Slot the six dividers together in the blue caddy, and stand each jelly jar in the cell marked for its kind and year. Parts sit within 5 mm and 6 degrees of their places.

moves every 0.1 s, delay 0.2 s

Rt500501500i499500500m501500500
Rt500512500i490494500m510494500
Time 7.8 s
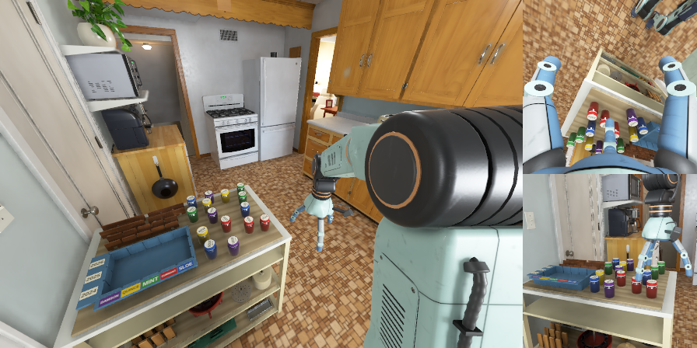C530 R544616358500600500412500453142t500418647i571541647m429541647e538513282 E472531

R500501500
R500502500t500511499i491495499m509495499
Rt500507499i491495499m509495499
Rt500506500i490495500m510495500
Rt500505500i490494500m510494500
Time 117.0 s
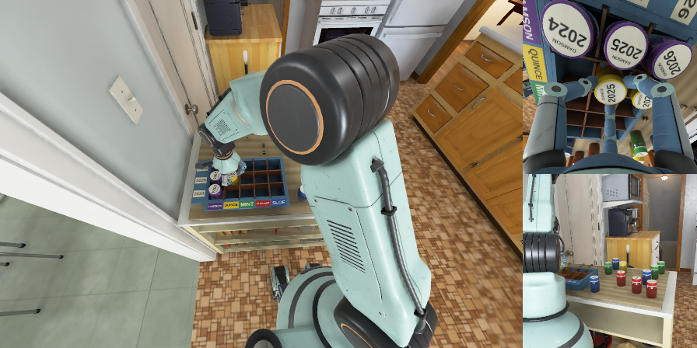C557 R466641341501600506518494598041t500472646i525515646m476514646e512523290 E496558

hold
Rt500516494i479489491m520490491
R500499500t500505499i492496498m507497498
Rt500499500i501500500m499500500
R500496501t500497500i502501500m498501500
R503487503t500495500i504502500m496502500
R509478507t500494500i505503500m494503500
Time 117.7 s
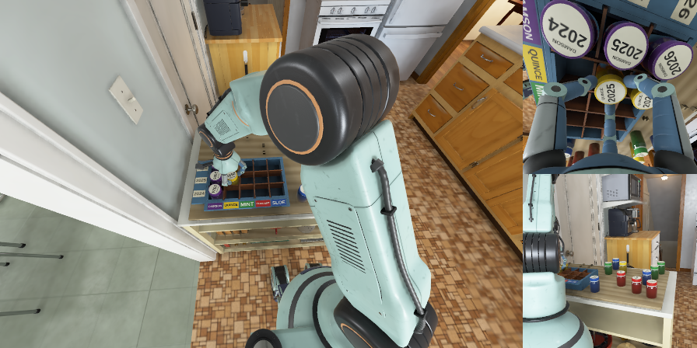C557 R466640341501600506518494598045t500470647i527516647m474515646e513522290 E496558

R523480517t500494500i504502500m495503500
R536488527t500497500
R544495532499501500500
R545498533
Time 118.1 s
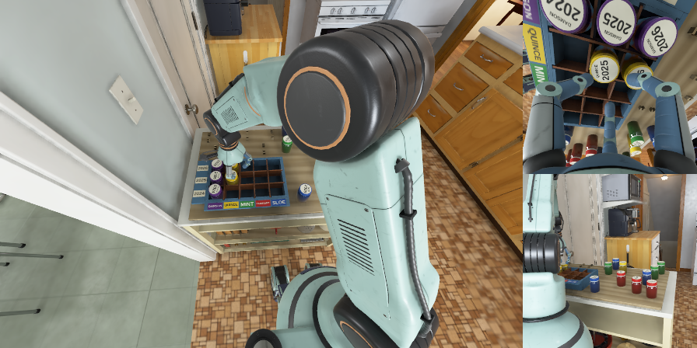C557 R473633346500600506518494598056t500463647i531519647m469518646e517520289 E496558

R546500533499500500500
R545501533
R544501532499500499500
R545500533499500499500
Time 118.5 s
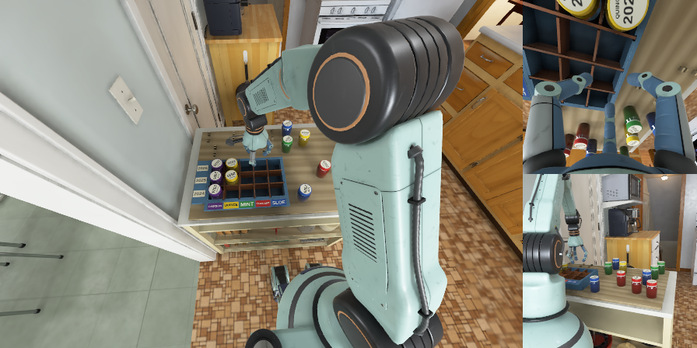C557 R495632362500600504519496598057t500463647i532519647m468518646e527521296 E496558

R544500533
R544501532499500500500
R545501532
R545501533
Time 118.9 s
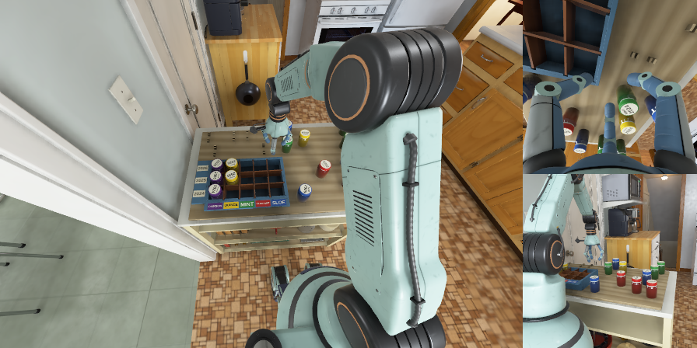C557 R515632377500600502519498598057t500463647i532519647m468518646e534526304 E496558

R546500534499500500500
R545500533
R542501531
R539501529500500499500
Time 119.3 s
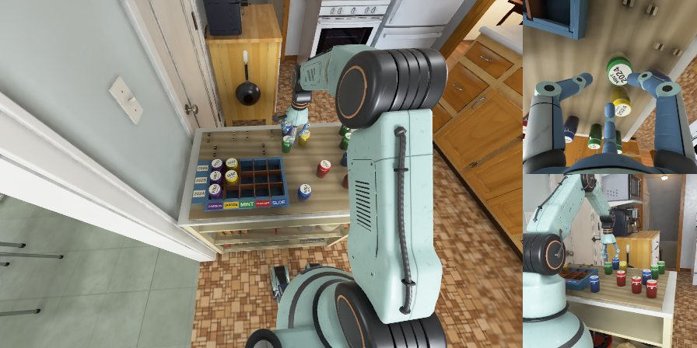C557 R534633391499600500519500598057t500463647i532519647m468518646e543535312 E496558

R529500521
R519500514
R509500507
hold
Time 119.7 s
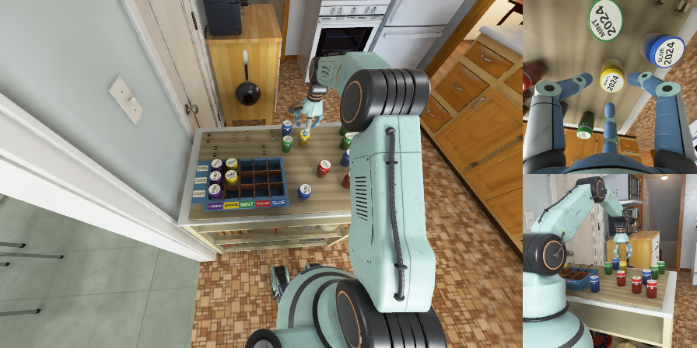C557 R547633400500600499519501598057t500463647i532519647m468518646e547542318 E496558

R500500500
hold
hold
R499512500
R498524500t500505500i496497500m504498500
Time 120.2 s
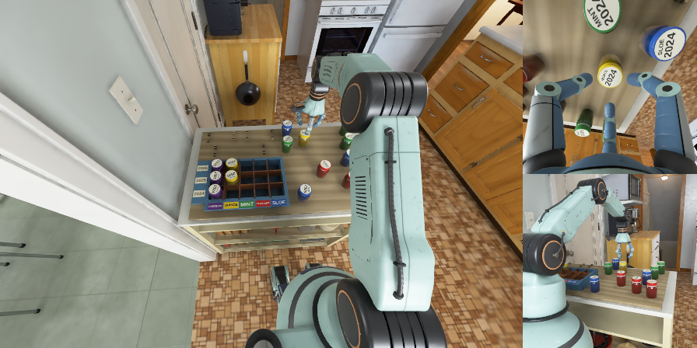C557 R548633402500600500519500598057t500463647i532519647m468518646e549544319 E496558

R498525500
R499519500t500505500i495497500
R500511499t500505500i495497500m503498500
Rt500505500i495497500m503498500
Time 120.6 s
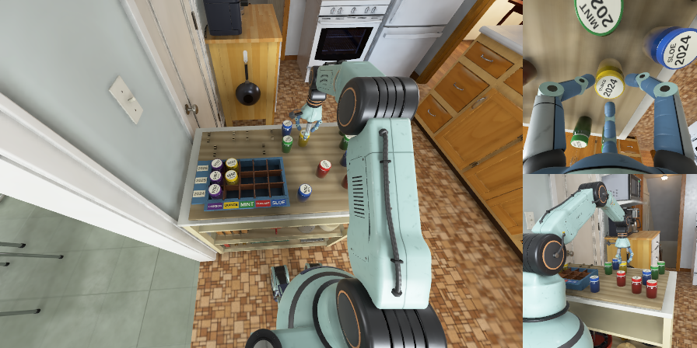C557 R547641402500600500519500598050t500467647i529516647m471517646e548547320 E496558

R500500500t500505500i500500499m503498501
Rt500499500m503498501
Rt500505499i494496498m504498499
Rt500513495i482489493m514492493
R500498500t500521491i473484487m523487487
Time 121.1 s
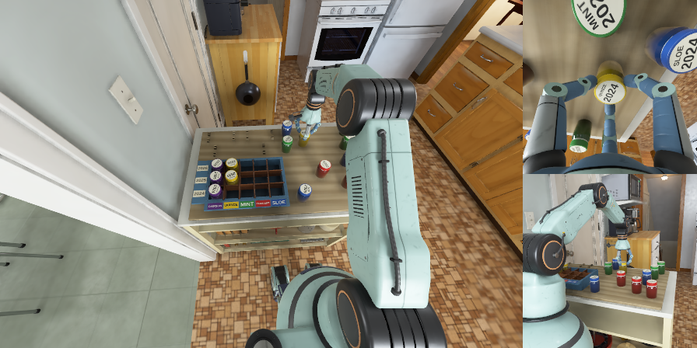C557 R547643401500600500519500598045t500470647i528516647m474515647e548548321 E496558

R500487500t500523490i471483485m525485486
R500472500
R498459498
R494453495
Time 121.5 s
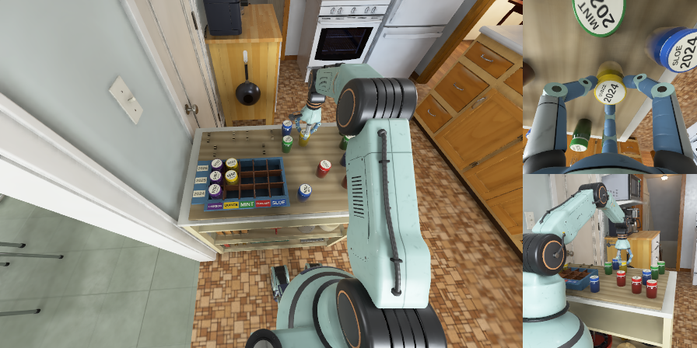C557 R547641401500600500519500598041t500472646i525515646m476514646e548547320 E496558

R484458486i473483486
R474467476
R466480468
R462492465
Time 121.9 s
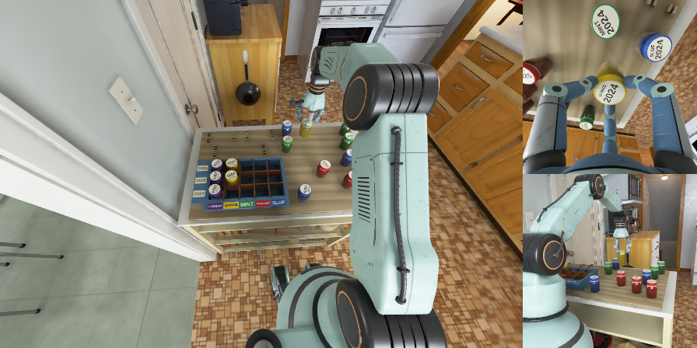C557 R542621397500600500519500598041t500472646i525515646m476514646e545534312 E496558

R462499465
R462500465
R461499463
R461498463
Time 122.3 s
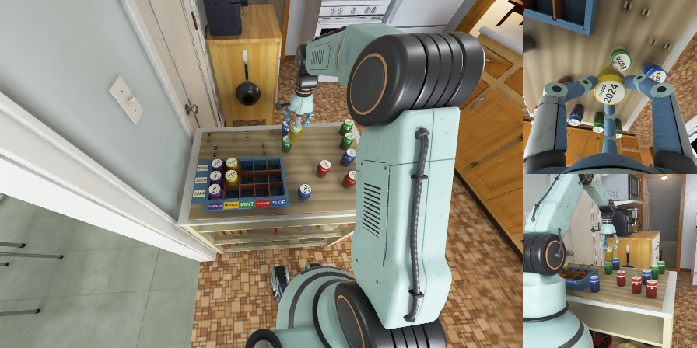C557 R527618382500600500519499598041t500472646i525515646m476514646e539523301 E496558

R461499464
R462500465
R461499464
R461499464
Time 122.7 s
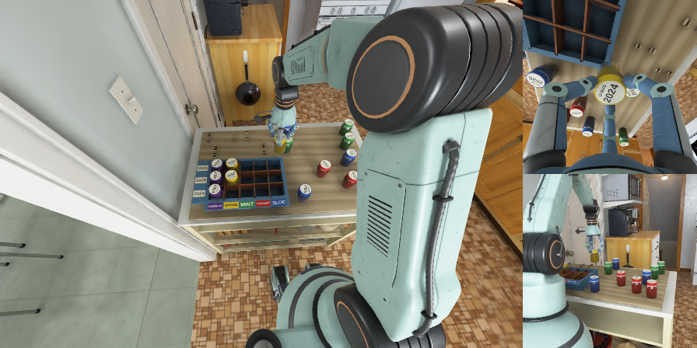C557 R510618366501600500519499598041t500472646i525515646m476514646e534516291 E496558

R461499464
R461499464
R462499465
R461499464
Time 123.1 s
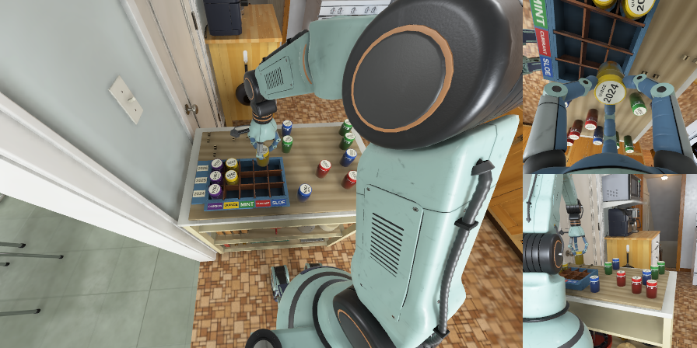C557 R493618350501600501519499598041t500472646i525515646m476514646e529512284 E496558

R461500464i474482486m525486487
R463502466
R468511471
R475518476
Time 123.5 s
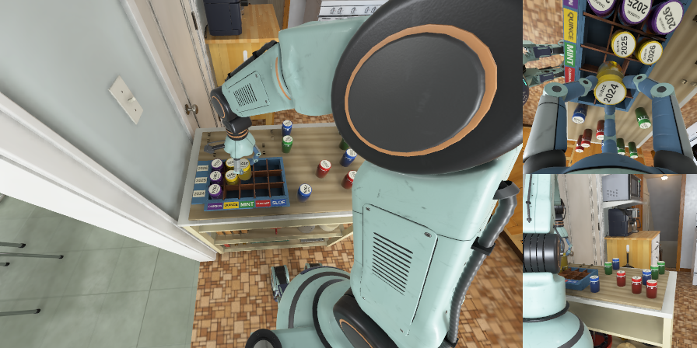C557 R476618334501600500519499598041t500472646i525515646m476514646e524511278 E496558

R486519487499500501500
R496515496
R500507500
hold
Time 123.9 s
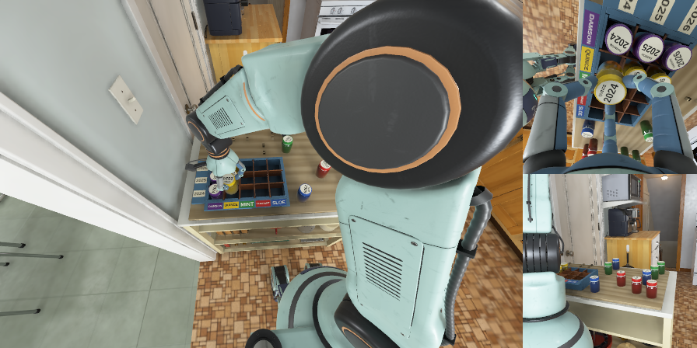C557 R467625326501600500519500598041t500472646i526515646m476514646e520512278 E496558

R500500500
hold
hold
hold
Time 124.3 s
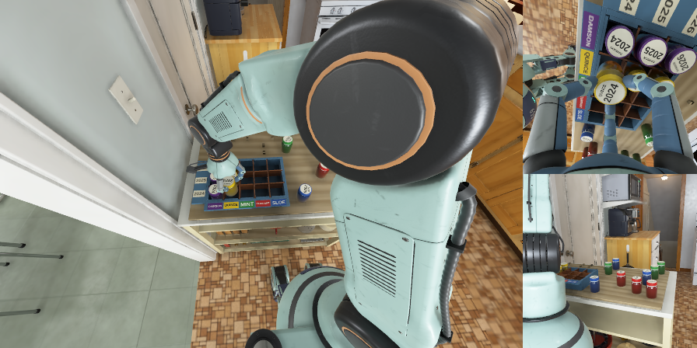C557 R467627326500600500519500598041t500472646i526515646m476515646e519513279 E496558

R500503500500500501500
R501507500500500502500
R501510500
R500512500
R500517500
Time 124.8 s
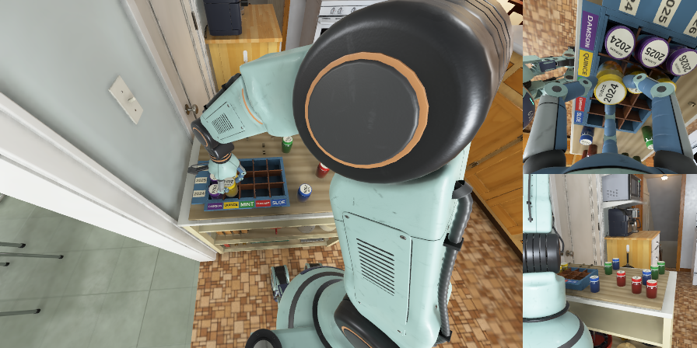C557 R467630326498600500519501598041t500472646i526515646m476515646e519514280 E496558

R500520500
R500520500
R500516500
R500511500
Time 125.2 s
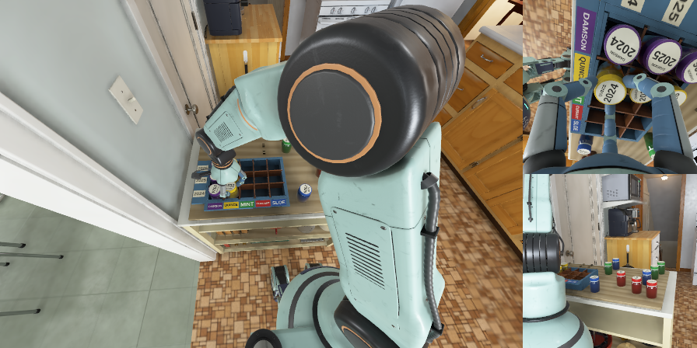C557 R467638326498600499519501598041t500472646i526515646m476515646e516517283 E496558

R500505500
R501502500
hold
R500501500
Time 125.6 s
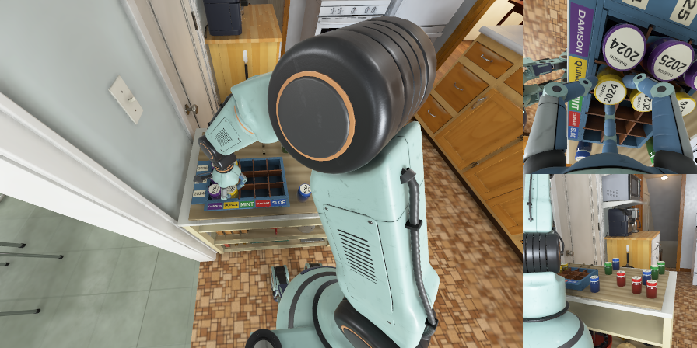C557 R467641326498600500519501598041t500472646i526515646m476515646e514518285 E496558

hold
Rt500517493i479487491m519488491
Rt500506498i493495498m507496498
R499500500t500499500i501500500m499501500
R500499500t500497500i503501500m497502500
R500497500t500495500i504502500m496502500
R503487502t500493500i505503500m494503500
R509478505
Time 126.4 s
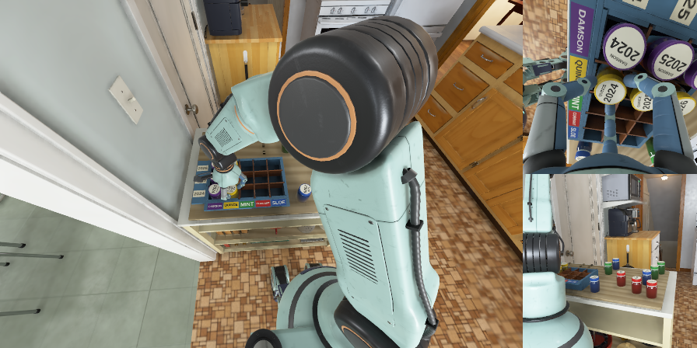C557 R467641326498600500519501598045t500470647i527516647m474516646e515518285 E496558

R525480513t500497500i502501500
R540487521
R547494525
R549498526
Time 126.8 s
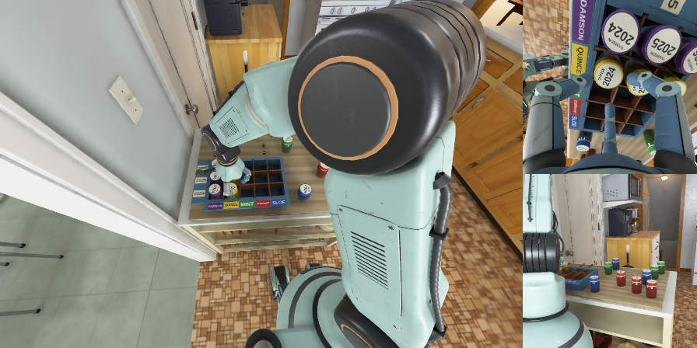C557 R475633330498600500519501598057t500463647i532518647m468519646e522514283 E496558

R550501526
R549500526
R549500526
R549500526
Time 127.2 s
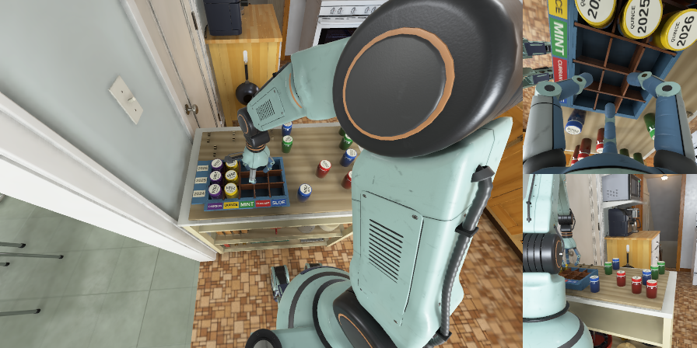C557 R496632341497600499519501598058t500463647i532518647m468519646e531513286 E496558

R549501526
R549500526500500498500
R549500525
R550500526
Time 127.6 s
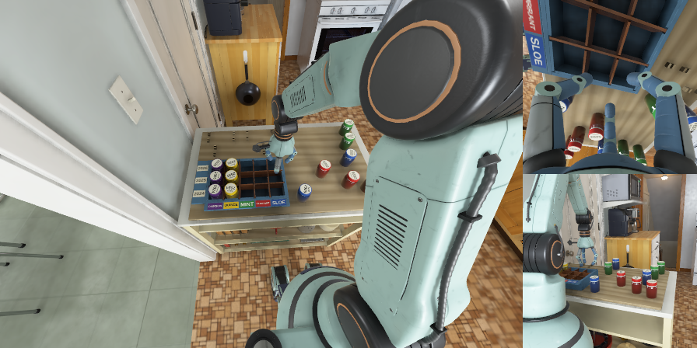C557 R517632353498600499519501598058t500463647i532518647m468519646e538515290 E496558

R549501526
R548501526501500499500
R548500525
R549500525
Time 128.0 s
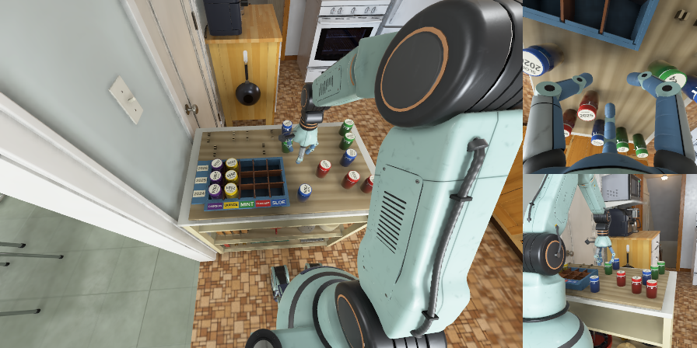C557 R537632363498600499519501598058t500463647i532518647m468519646e544517295 E496558

R549501526
R549501526
R549500526
R549500526
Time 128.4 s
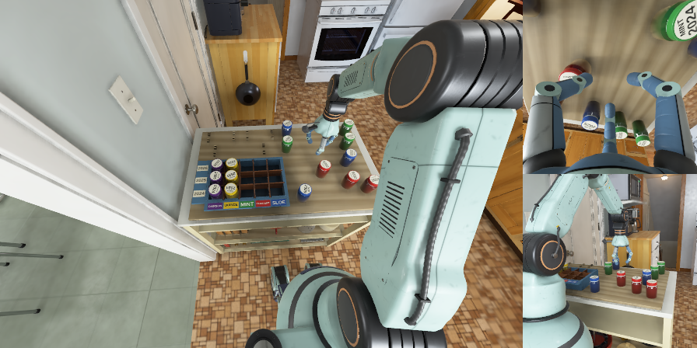C557 R558633375499600499519501598058t500463647i532518647m468519646e553523302 E496558

R548501525
R549501525
R547500525500500499500
R542500523
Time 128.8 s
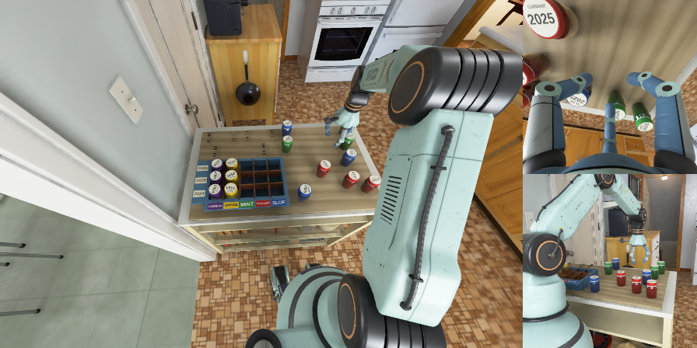C557 R582633387499600499519501598058t500463647i532518647m468519646e565536312 E496558

R532501517501500499500
R521501511
R509500505
hold
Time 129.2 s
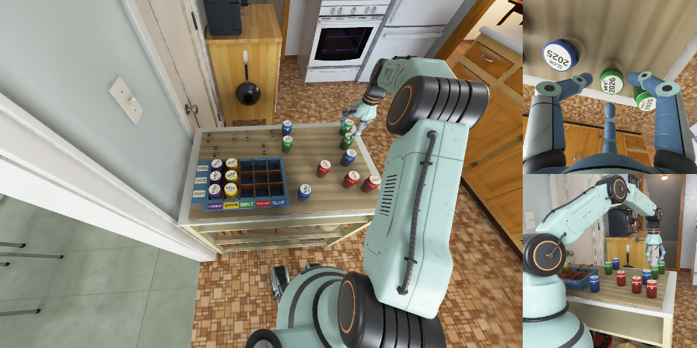C557 R598633396499600499519501598058t500463647i532518647m468519646e573548317 E496558

hold
hold
hold
R499512500
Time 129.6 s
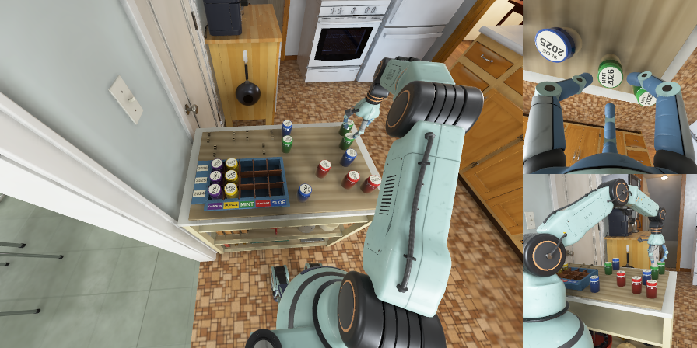C557 R600633397500600500519500598058t500463647i532518647m468519646e573548318 E496558

R498523500t500505500i495498500m503498501
R498525500
R499519500t500505500i495497500m504497500
R500510500t500505500i495497500m505497500
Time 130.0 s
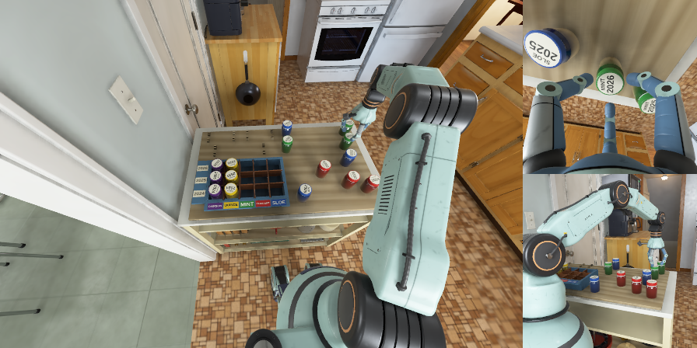C557 R599640397500600500519500598052t500467647i529517647m470518647e573551319 E496558

R500504500t500505500i495497500m505497500
Rt500501500i499500500m505497500
Rt500499500m502499500
Rt500509497i489493496m511494496
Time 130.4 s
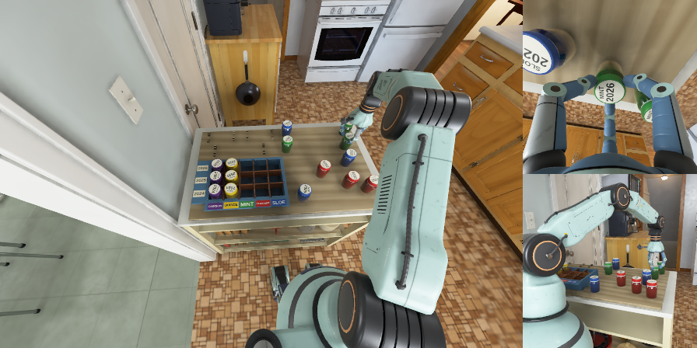C557 R599643397500600500519500598044t500470647i526516647m474515647e573552320 E496558

Rt500518493i479486490m520488490
Rt500524490i472483484m527484485
hold
R500492500i473483485
R500479500
R498464499
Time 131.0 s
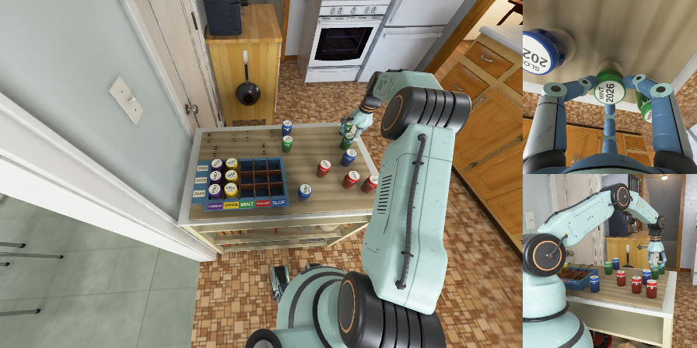C557 R599643397500600500519500598041t500471646i524515646m475514646e573551319 E496558

R495454498
R485453495
R470463491
R458476487
